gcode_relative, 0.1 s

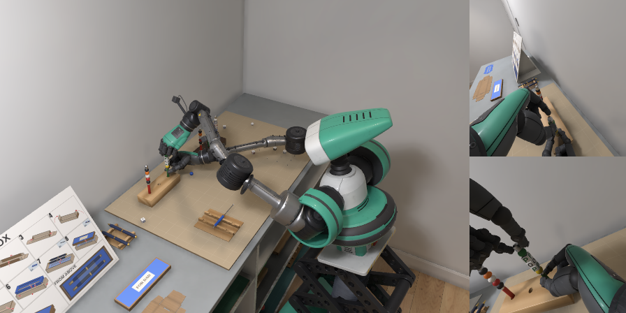R 719 260 75, 17 91 -37, 98 -18 1, 0, tips 15 37 124, 16 56 125, 6 45 63, -10 43 56, -22 42 51. L 716 266 172, 40 1 -92, 2 -100 0, 9, tips 15 -30 124, 15 -64 126, 6 -44 71, -10 -42 64, -21 -39 58. Base. Camera -310 1120 1092, 51 -63 -58, -78 -63 1

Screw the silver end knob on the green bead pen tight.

T2 G91 G1 X0.0 Y0.0 Z0.0 A0.0 B0.0 C0.0 S9.7
T2 M100 (ring) 0.8 1.0 0.0
